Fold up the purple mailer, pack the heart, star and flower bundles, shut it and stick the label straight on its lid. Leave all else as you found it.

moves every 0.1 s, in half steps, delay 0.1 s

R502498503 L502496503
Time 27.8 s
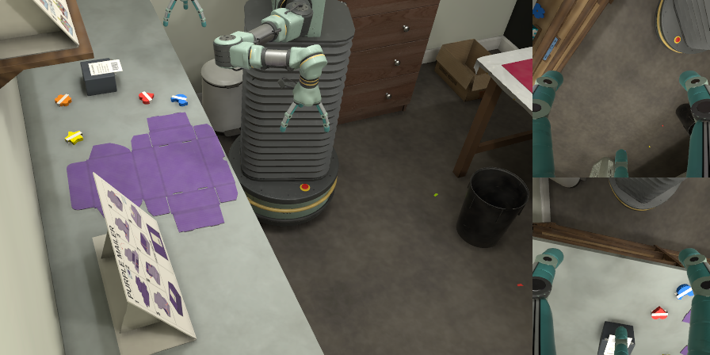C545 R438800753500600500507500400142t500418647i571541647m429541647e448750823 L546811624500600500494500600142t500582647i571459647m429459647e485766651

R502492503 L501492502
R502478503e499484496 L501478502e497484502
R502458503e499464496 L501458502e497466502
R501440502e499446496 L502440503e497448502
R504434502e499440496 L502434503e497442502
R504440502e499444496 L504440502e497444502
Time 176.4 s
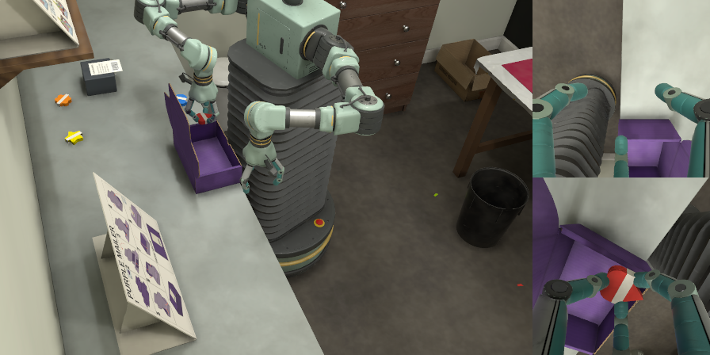C545 R467821627500600501592500539030t500476646i521511645m481511645e424751677 L509810554500600500440500420090t500553646i546473647m454474647e580750562

R547536394m508493496
R523562434
R504586468
R494594485
R493584493t500508497i493492496m501497499
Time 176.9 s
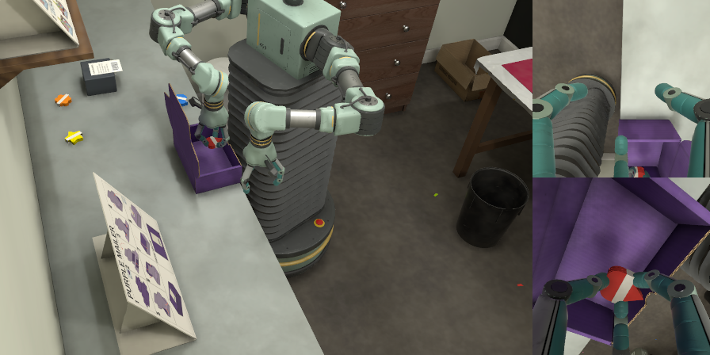C545 R474829610500600501592500539029t500477646i520511646m482510645e433757666 L510810553500600500440500420090t500553646i546473647m454474647e580750562

R496568498
R500556500
R501548502
R501534504t500509496
hold
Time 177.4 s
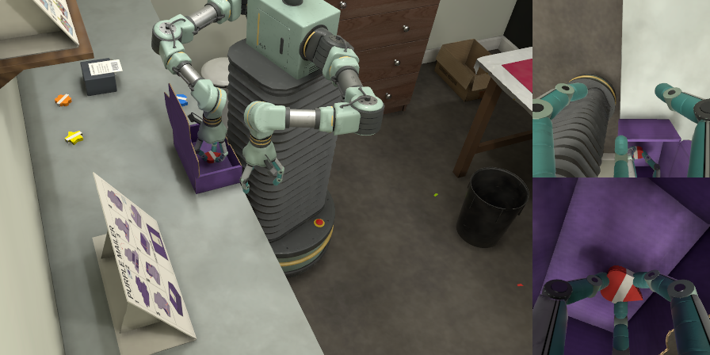C545 R473843609500600500592500539030t500476646i520511646m481510645e434767665 L509810554500600500440500420090t500553646i546473647m454474647e580750562

hold
R500500503
Rt501510496m502496499
hold
Rt500508497i495494497m501497499
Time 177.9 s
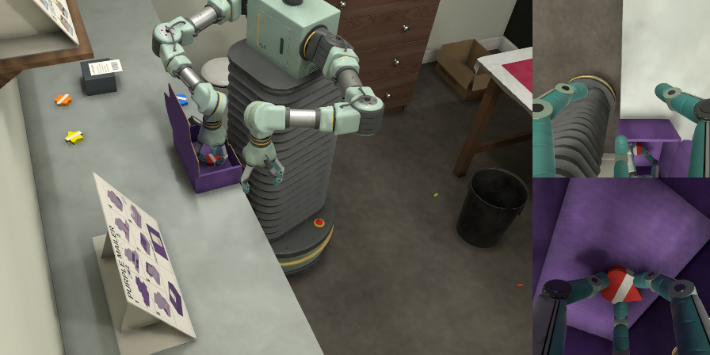C545 R473845609500600500592500539030t500476646i520511646m480511645e434768665 L509810554500600500440500420090t500553646i546473647m454474647e580750562

Rt500503499i498498499m501499499
Rt500499500i501500500m500501500
Rt500498500i502501500m498501500
Rt500497500i503501500m497501500
Rt500496500i503502500m496502500
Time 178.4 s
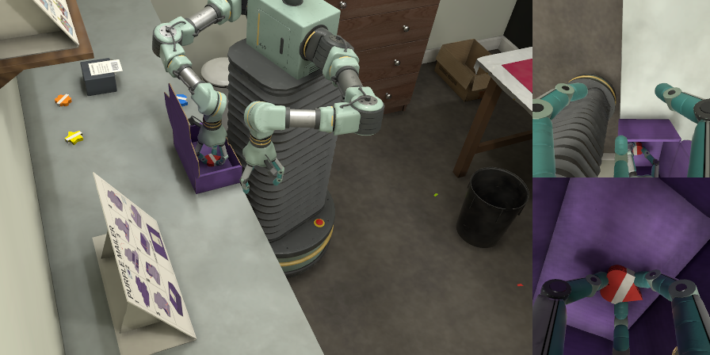C545 R473845609500600500592500539033t500475646i522512646m479512646e434769665 L509810554500600500440500420090t500553646i546473647m454474647e580750562

Rt500491500i506504500m493504500
Rt500493501i506504501m494504501
Rm495504501
hold
Ri501501500
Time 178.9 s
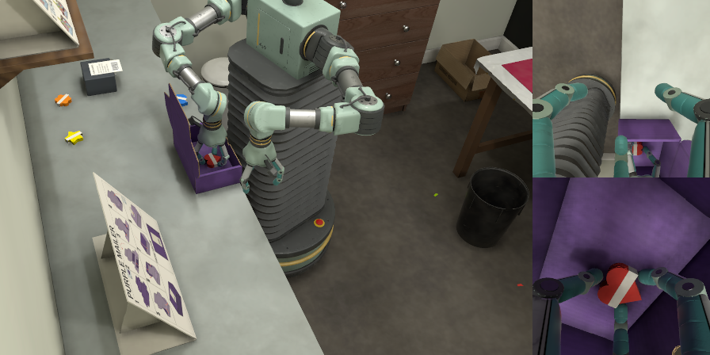C545 R473845609500600500592500539052t500466647i529517647m471517647e434769665 L509810554500600500440500420090t500553646i546473647m454474647e580750562

Ri501501500
R500494503m499500500
R500478503
R502456503
R506426505
R511402509
R515384511
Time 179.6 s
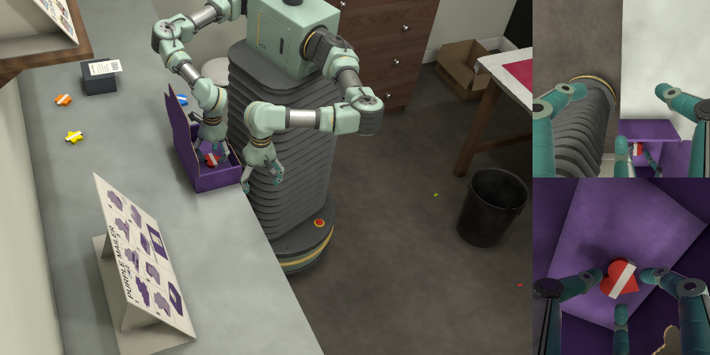C545 R473839609500600500592500539053t500466647i530517647m470517647e433765665 L509810554500600500440500420090t500553646i546473647m454474647e580750562

R517382510
R513410508
R509446506
hold
hold
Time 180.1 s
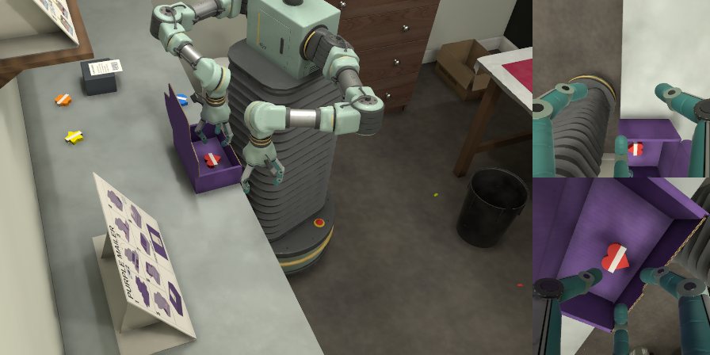C545 R476822610500600500592500539053t500466647i530517647m470517647e434753666 L509810554500600500440500420090t500553646i546473647m454474647e580750562

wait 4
R499496506
hold
hold
hold
R500498503
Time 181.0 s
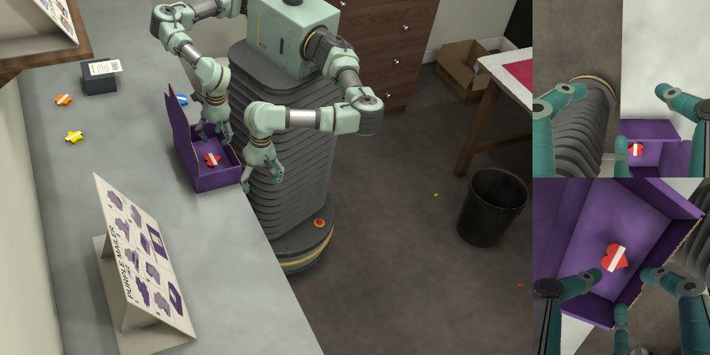C545 R475821610500600500592500539053t500466647i530517647m470517647e434752666 L509810554500600500440500420090t500553646i546473647m454474647e580750562

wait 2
R481494546500514500500t500492500i507504500m493504500
R460490588500528500500t500484500i514508500m486508500
R441486627500540500500t500482500i515509500m485509500
R434484644499546498500
R433486650500548500500
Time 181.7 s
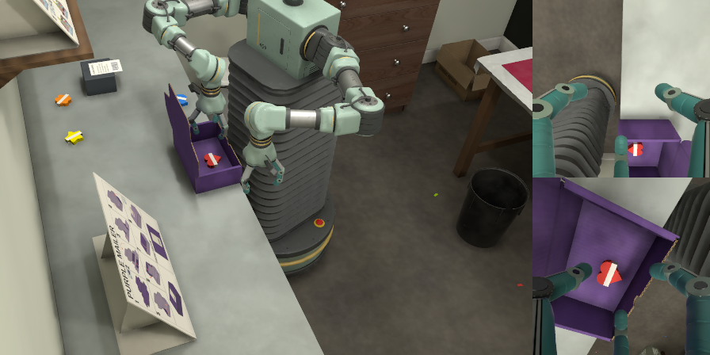C545 R469820625500600500597500523086t500448647i544525647m456525647e423752678 L509810554500600500440500420090t500553646i546473647m454474647e579750562

R433486650500548500500
R435486649500548500500
R434484647500546500500
R432486648502536499500
R429486643501522502500
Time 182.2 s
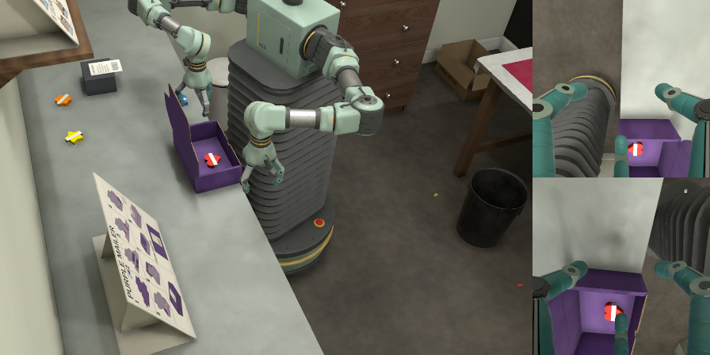C545 R457818649500600499600500495089t500447647i545526647m455526647e411752699 L509810554500600500440500420090t500553646i546473647m454474647e580750562

R421488622500506507500
R409490589498490514500
R392494539496474525500
R376496493491462536500
R367498463489454543500
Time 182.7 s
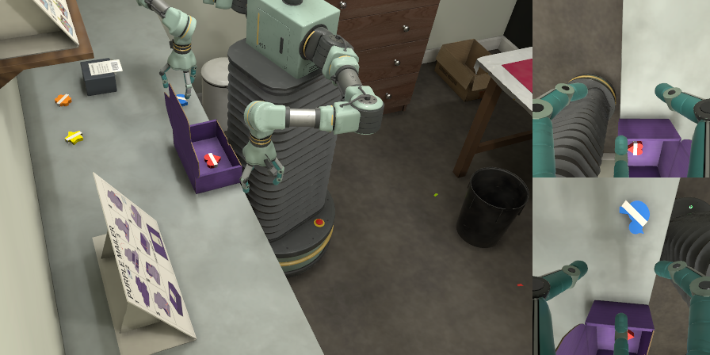C545 R440816667493600497600507496090t500447647i545526647m455526647e405750725 L509810554500600500440500420090t500553646i546473647m454474647e580750562

R361498448487450547500e505474514
R357498443488450548500
R354502443487450547500
R356510441489456543500
R356520441490464537500
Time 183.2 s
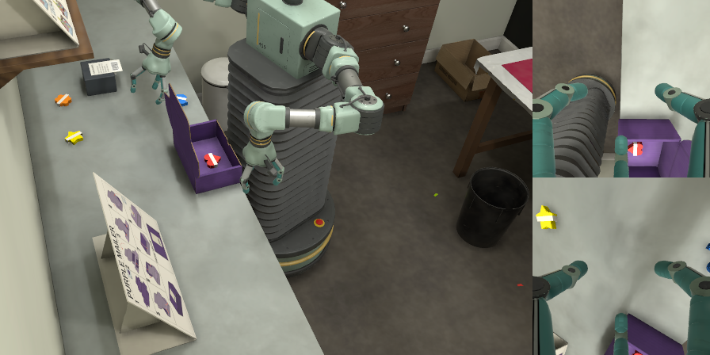C545 R413817657468593483590536525090t500447647i545526647m455526647e405746730 L509810554500600500440500420090t500553646i546473647m454474647e580750562

R358528440491468531500
R358530437491470529500e495538489
R358532437492472526500
R358532437492472526500
R358534437492472526500
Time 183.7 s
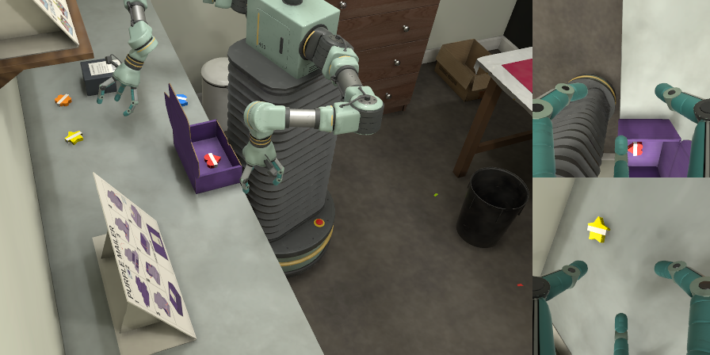C545 R385822645455585471575553540090t500447647i545526647m455526647e404751730 L509810554500600500440500420090t500553646i546473647m454474647e580750562

R365532440492474526500
R399522457492480520500
R442512475
hold
hold
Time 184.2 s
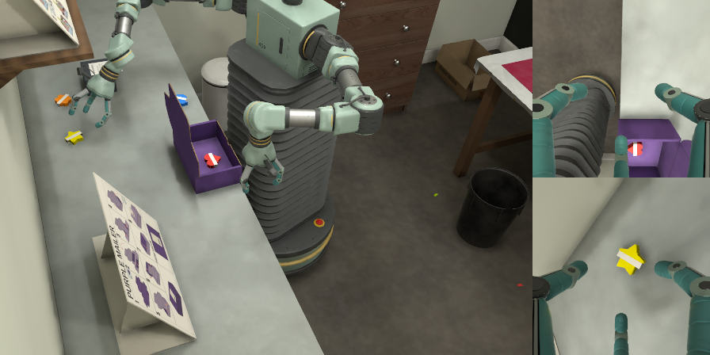C545 R364827635450577461561564547090t500447647i546526647m455526647e404760726 L509810554500600500440500420090t500553646i546473647m454474647e580750562

R500498500
hold
R498502501t500504500i496498500m504498500
R485518496t500512500i490494500m510494500
R470536492i490494500m510494500
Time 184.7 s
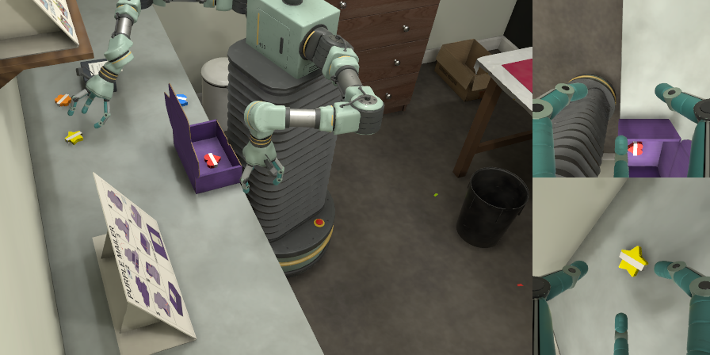C545 R364827635449577460560564547082t500451647i542525647m458525647e404761726 L509810554500600500440500420090t500553646i546473647m454474647e580750562

R455552489t500512500i490494500m510494500
R449558488t500508500i493496500m507496500e505540456
R452554485t500505499i494497499m506497499e507538455
R461548484t500503500i497499500m502499500e508540453
R469544481t500503499i497498499m503498499e509542451
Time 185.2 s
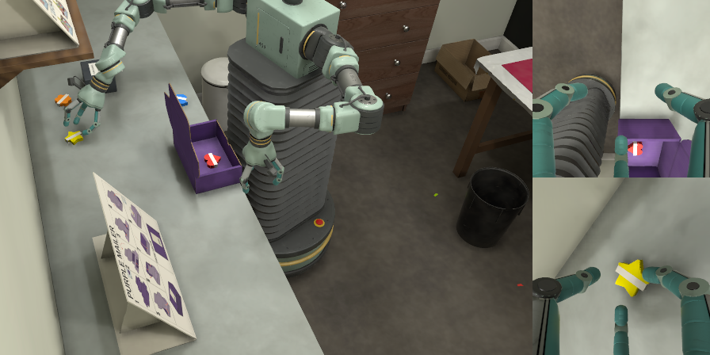C545 R356836632450577460561564547057t500463647i532518646m468518646e404766721 L509810554500600500440500420090t500553646i546473647m454474647e580750562

R471538481t500508498i491495498m509495498
R481526487t500502500i499499500m501499500
R488516494t500506499i493496499m507496499
Rt500498501i502501501m498501501
R500504500m499501501
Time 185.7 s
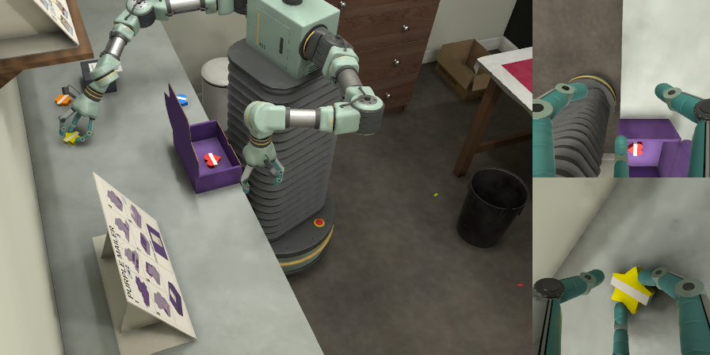C545 R351843629450577460561564547045t500469646i526515646m474515645e406772715 L509810554500600500440500420090t500553646i546473647m454474647e580750562

Ri503502501m497502501
R501500502
hold
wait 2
Rt500492500i496498501m504498501
hold
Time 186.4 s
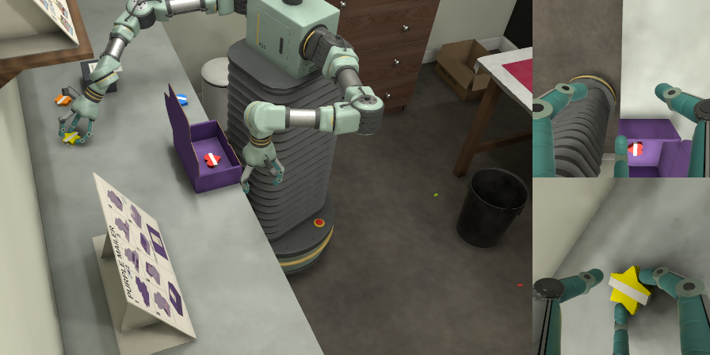C545 R351844629449577460560564547050t500467646i529516646m471516646e406773714 L509810554500600500440500420090t500553646i546473647m454474647e580750562

R502498503t500493500
Ri496498501m504498501
hold
Rm504499501
Ri496499501m504499501
Ri495500501m505500501
hold
Ri494501500m506501500
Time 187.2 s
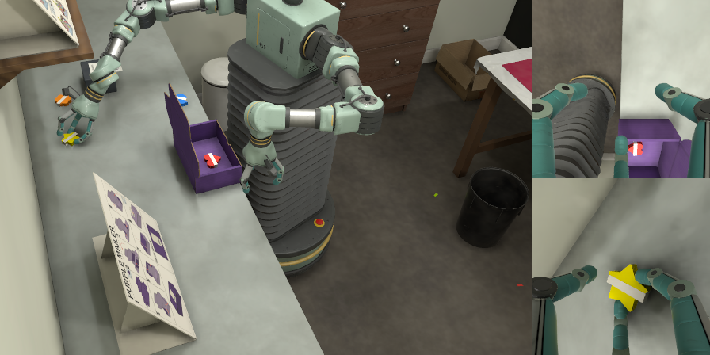C545 R351843629449577460560564547049t500459646i525514650m475514650e406773714 L509810554500600500440500420090t500553646i546473647m454474647e580750562

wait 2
R506476505
R510452507
R516428508
R523414511
R533396515
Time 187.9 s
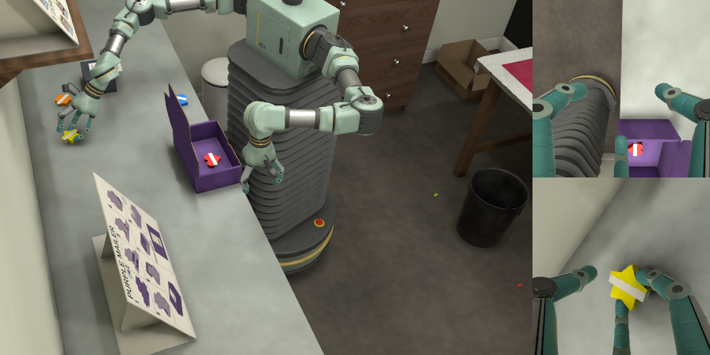C545 R352839629449577460561564547049t500459646i524515651m476515651e405769716 L509810554500600500440500420090t500553646i546473647m454474647e580750562

R549384524
R579404537502502499500e497424547
R609436552502504496500
R632470562502506496500
R644486569502506496500
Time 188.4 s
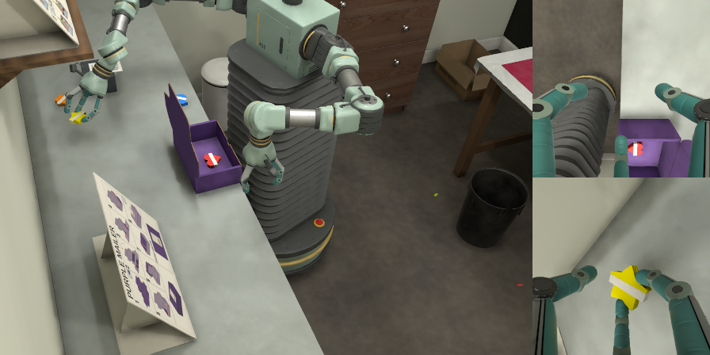C545 R363821634449577461561564547049t500459646i524515651m476515651e404756725 L509810554500600500440500420090t500553646i546473647m454474647e580750562

R648492571504506495500
R648494571504506495500e503474528
R648496571504506495500
R648496571504508495500
R650496567509508491500
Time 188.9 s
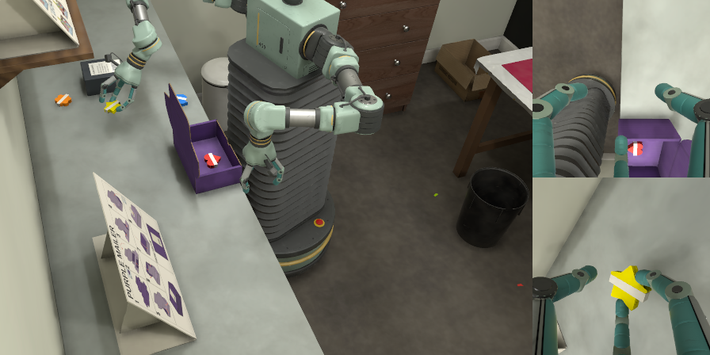C545 R392819648450579464565562545049t500459646i524515651m476515651e404750734 L509810554500600500440500420090t500553646i546473647m454474647e580750562

R650496564515510489500e507466455
R651496558525512484500
R652496553538516480500
R652496550545518477500
R652496543548518475500
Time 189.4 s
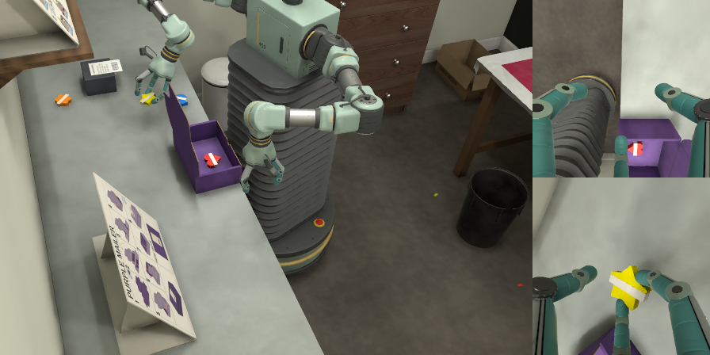C545 R418819658454585475571552546049t500459646i523515651m477515651e406744726 L509810554500600500440500420090t500553646i546473647m454474647e580750562

R649498528541516478500
R641498504527516483500
R629498463504514495500
R612498423481514504500
R590500390470510510500
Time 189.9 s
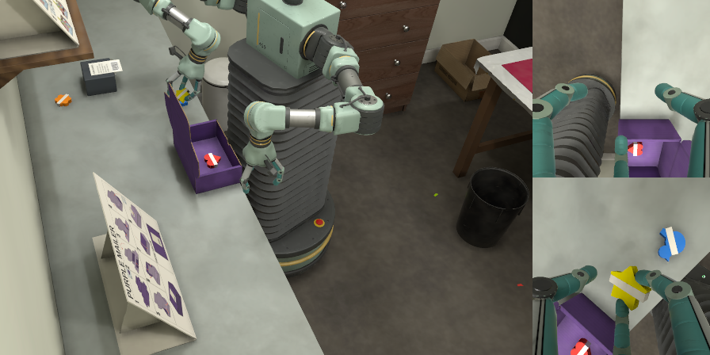C545 R445818662463593500582533547049t500459646i523515651m477515651e412742701 L509810554500600500440500420090t500553646i546473647m454474647e580750562

R571500369468508511500e569508381
R547500357476504508500e564508401
R531500352481502504500e562506418
R519500345485500503500e556514427
R512504353487500502500e553520434
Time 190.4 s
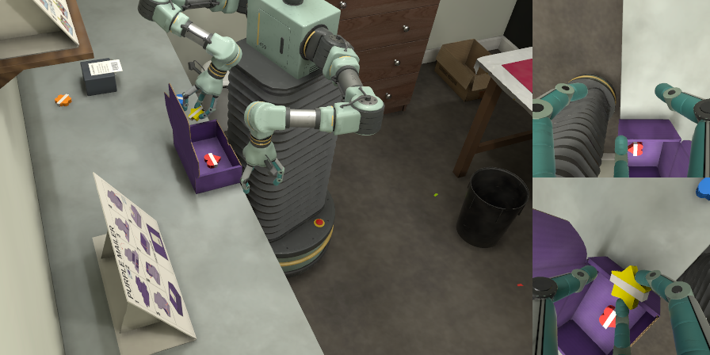C545 R458819637457589487582544537048t500459646i523515651m477515651e425743678 L509810553500600500440500420090t500553646i546473647m454474647e580750562

R506528386
R500558428
R494584465
R491592481
R493582493
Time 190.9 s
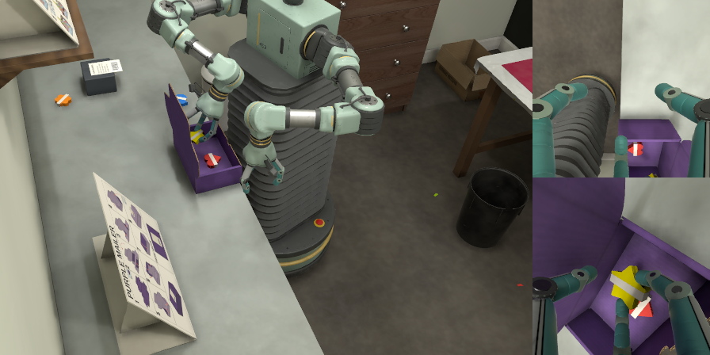C545 R459826616456588482581547534048t500459646i523515651m477515651e432750668 L509810553500600500440500420090t500553646i546473647m454474647e579750562

R496568498
R498556501
R502548503
R502534503
hold
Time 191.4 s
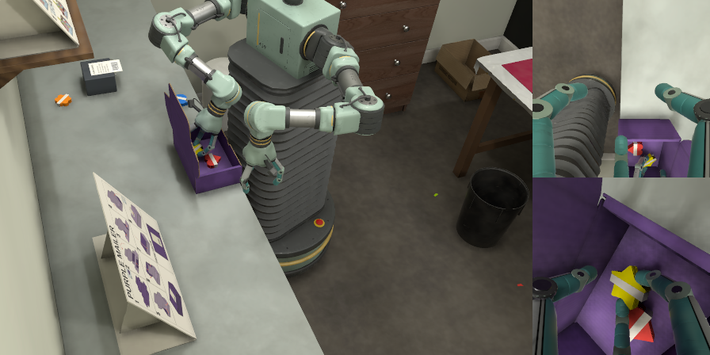C545 R458839615456588482581547534048t500459646i523515651m477515651e432760666 L509810554500600500440500420090t500553646i546473647m454474647e580750562

R500506503
R500500503
hold
hold
Ri498500499m502500499
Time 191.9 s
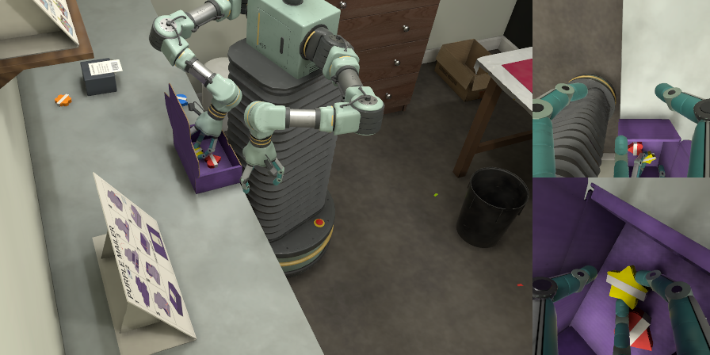C545 R458842615456588482581547534048t500459646i523515651m477515651e433762666 L509810554500600500440500420090t500553646i546473647m454474647e580750562

Ri500499500m500499500
Rt500498500i501501500m499501500
Rt500497500i503502500m497502500
Rt500495500i504503500m496503500
Rt500492500i508505498m491505498
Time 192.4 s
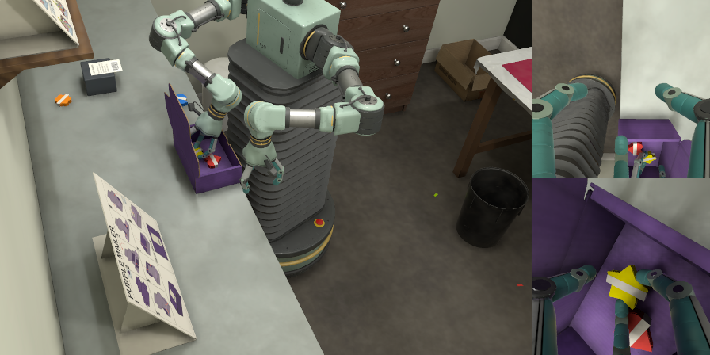C545 R458842615456588482581547534053t500456646i526516651m475516650e433762666 L509810554500600500440500420090t500553646i546473647m454474647e580750562

Rt500487500i517509496m481510496
Rt500491500i513507496m486507496
Rt500494500i509504498m491504498
Rt500497500i502500499m499501499
Rt500499500
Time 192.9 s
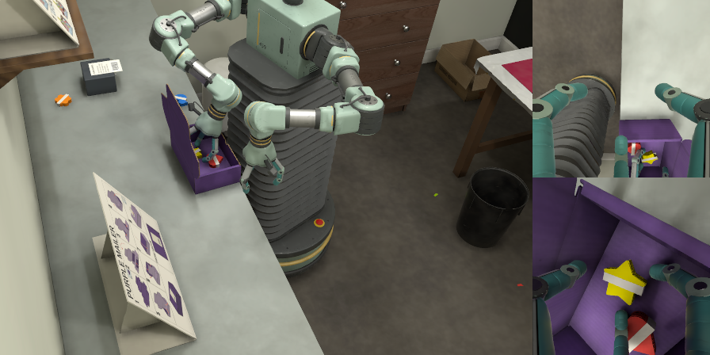C545 R458842615456588482581547534082t500446646i540524647m460523647e433762666 L509810554500600500440500420090t500553646i546473647m454474647e580750562

Rm501499500
hold
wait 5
R500486503
R500468503
R502440503t500501500
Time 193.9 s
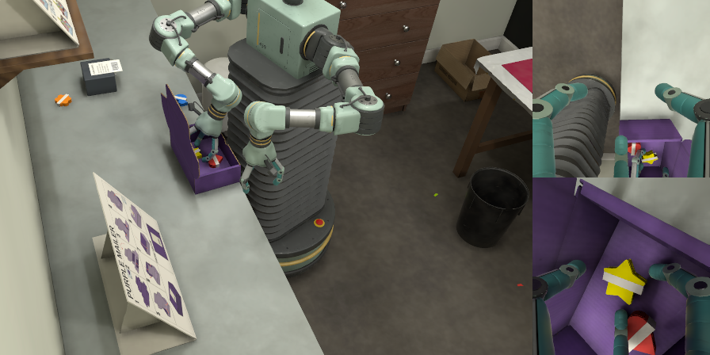C545 R458842615456588482581547534081t500445646i540523647m461522647e433762666 L509810554500600500440500420090t500553646i546473647m454474647e580750562

R507412507
R514392509
R517380510t500503500
R516396508t500505500
R510430507t500506500
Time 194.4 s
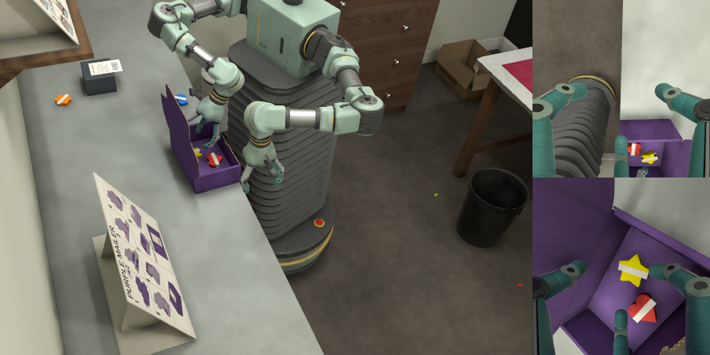C545 R460825616456588482581547534080t500447646i540523647m461522647e433751667 L509810554500600500440500420090t500553646i546473647m454474647e580750562

Rt500507500
R501484504
hold
hold
hold
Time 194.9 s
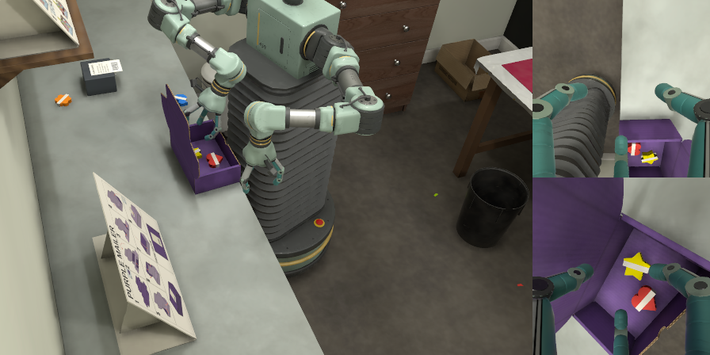C545 R461818616457588482581547534075t500454646i540523647m461522647e433745668 L509810553500600500440500420090t500553646i546473647m454474647e579750562

R490490547504502499500t500493500i506504500m493504500
R478484592508506501500
R468476632514508502500
R463474650516508501500t500497500i503501500
R462474656517508503500
R459476651517508503500
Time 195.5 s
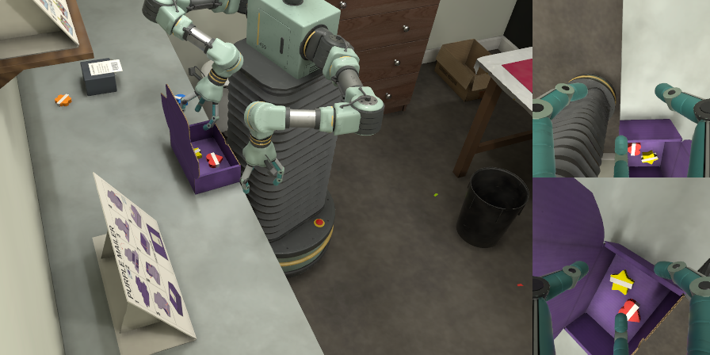C545 R457816632456589488582546534089t500448646i545526647m454526647e427741676 L509810554500600500440500420090t500553646i546473647m454474647e580750562

R436482630515504504500
R409490606514496502500
R381498581512490503500
R364504564510484503500
R354506554510482503500
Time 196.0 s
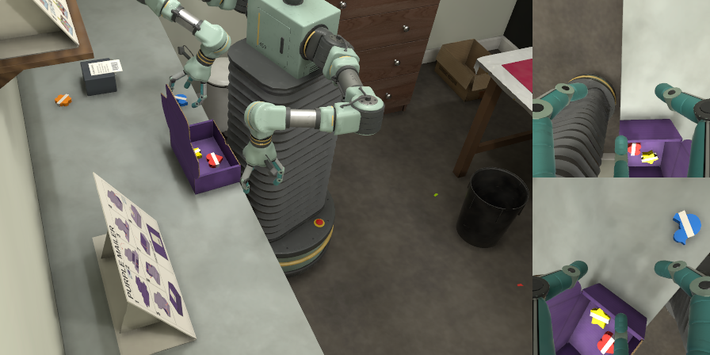C545 R444813655454589496581544538090t500447647i546526647m454526647e416737695 L510810553500600500440500420090t500553646i546473647m454474647e580750562

R349508551510480503500
R346508547508478504500
R346508547508478504500
R346508547508478504500
R345508546507480503500
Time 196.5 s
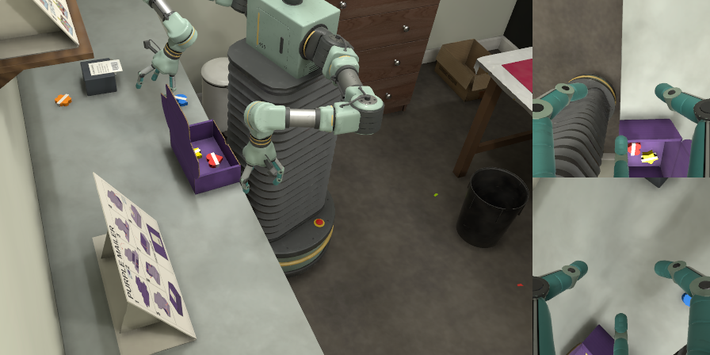C545 R415815664453588496575542551090t500447647i546526647m454526647e408737722 L509810554500600500440500420090t500553646i546473647m454474647e580750562

R343504542502490499500
R342500538498500494500e497526584
R341494534495510489500e499524563
R341490529491514484500e499522543
R340488528488518484500
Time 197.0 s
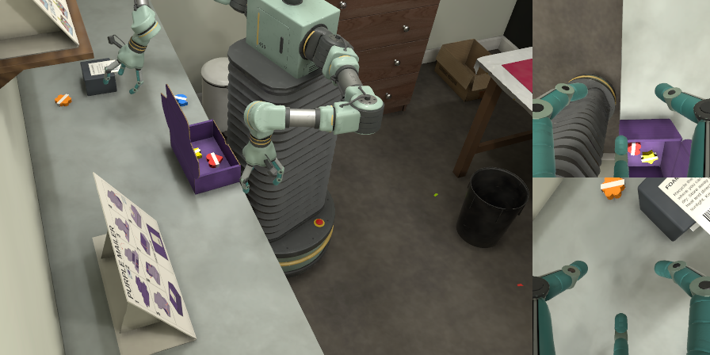C545 R386816671456590495573539556090t500447647i546526647m454526647e407742742 L509810554500600500440500420090t500553646i546473647m454474647e580750562

R340488528488518484500
R341494526487518485500
R347504527486516488500
R361534527479512498500
R382564529476506508500
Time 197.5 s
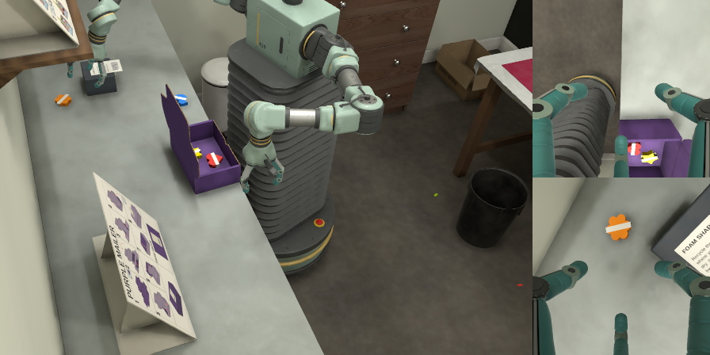C545 R356815676466594492583534545090t500447647i546526647m454526647e406747744 L509810554500600500440500420090t500553646i546473647m454474647e580750562

R420562523478502511500
R456542517
hold
hold
hold
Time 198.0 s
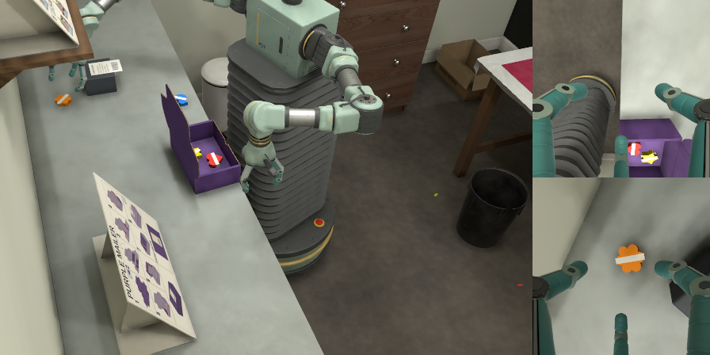C545 R340824679462591483583541538090t500447647i546526647m454526647e404756745 L509810554500600500440500420090t500553646i546473647m454474647e580750562

hold
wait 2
R503498500
hold
hold
R490520500t500509500i493496500m507496500
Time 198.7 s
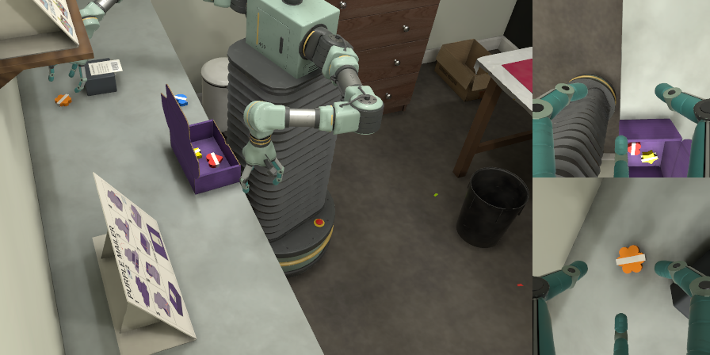C545 R340825679462591482582542538090t500447647i546526647m454526647e404756745 L509810554500600500440500420090t500553646i546473647m454474647e580750562

R474542502t500512500i490494500m510494500
R461564504t500512500i490494500m510494500
R457570502t500512500i489494500m511494500
R461568501t500501500i498499500m502499500
R470558497t500505499i493496499m507497499
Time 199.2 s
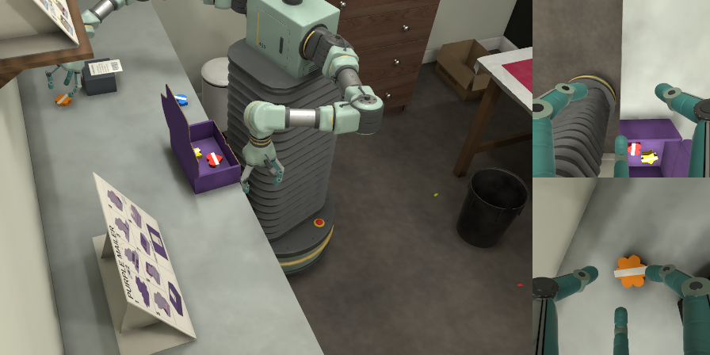C545 R333835679462591482583542538061t500462647i534519647m466519647e404763739 L509810554500600500440500420090t500553646i546473647m454474647e580750562

R476552495t500503500i497498500m503498500
R481546494t500505500i495498500m504498500
R486534495t500501500i498499500
R492520496t500506499i491495498m509495498
Rt500507498i490495497m511495497
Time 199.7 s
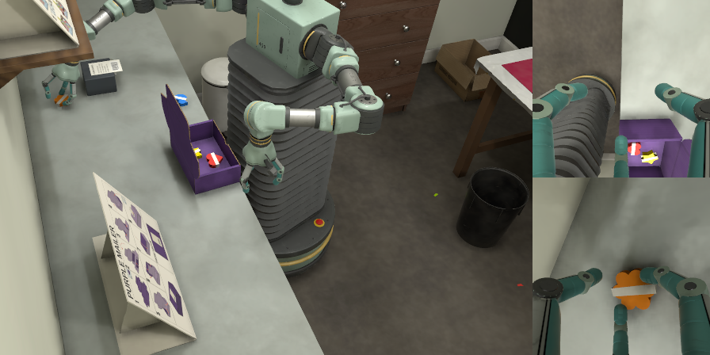C545 R329843678462591482582542538053t500466646i530516646m469516646e404770733 L509810554500600500440500420090t500553646i546473647m454474647e580750562

R500510500t500505499i492497498m509497498
Rt500498501i499503501m502502501
hold
R501506502i499505502m502503501
Ri498503501
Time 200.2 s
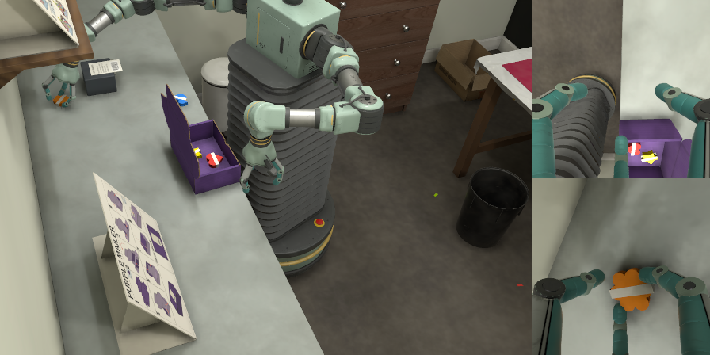C545 R329844678462591482582542538051t500468646i530516647m470516647e404770732 L509810554500600500440500420090t500553646i546473647m454474647e580750562

Rt500499500
Ri497502500m503502500
hold
hold
Rt500492500i496498501m504498501
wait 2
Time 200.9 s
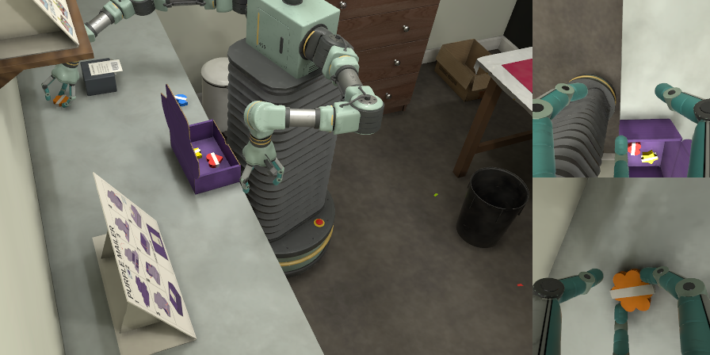C545 R329844677462591482582542538052t500466647i530517647m470517647e404770732 L509810554500600500440500420090t500553646i546473647m454474647e580750562

Ri496500500m503500500
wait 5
R508478504
R513454508
R517430510m503500500
R521412512i497499500
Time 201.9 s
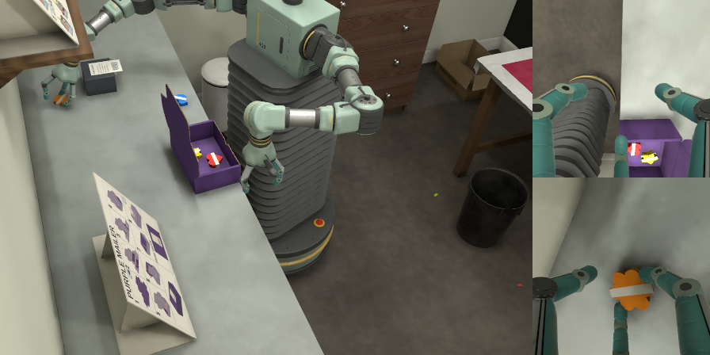C545 R329842678462591482582542538056t500459647i529516648m471516648e404769733 L509810554500600500440500420090t500553646i546473647m454474647e580750562

R533394518
R547382518m504499500
R578402505i496499500
R606432490e511442549
R633466475501500502500
